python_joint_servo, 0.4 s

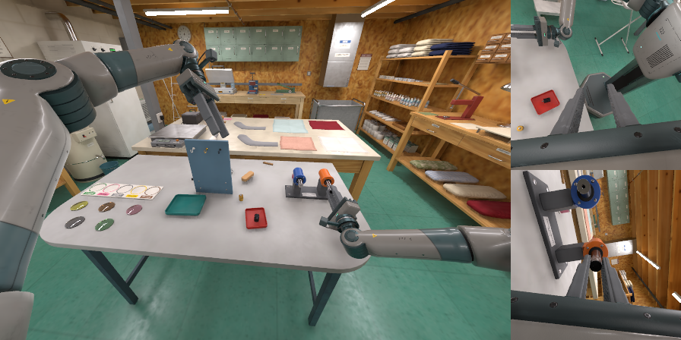R joints 81 45 -118 110 -30 -73 -132, 767 -255 115, 100 2 0, 0 -30 95, 21. L joints 120 27 -112 55 -19 111 -57, 608 167 422, -50 -50 -71, -86 20 47, 44. Torso joints 659. Base. Camera 145 10 586, 84 10 -53, 11 -99 0
right.servo_j([1.419, 0.793, -2.059, 1.928, -0.518, -1.282, -2.307])
right.gripper.move(0.021)
left.servo_j([2.087, 0.474, -1.947, 0.956, -0.338, 1.933, -0.987])
left.gripper.move(0.044)
torso.move(0.659)
base.move(0.000, 0.000, 0.000)

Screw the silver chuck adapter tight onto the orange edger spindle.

right.servo_j([1.192, 0.841, -1.737, 1.928, -0.545, -1.188, -1.450])
right.gripper.move(0.000)
left.servo_j([2.085, 0.473, -1.947, 0.955, -0.339, 1.934, -0.989])
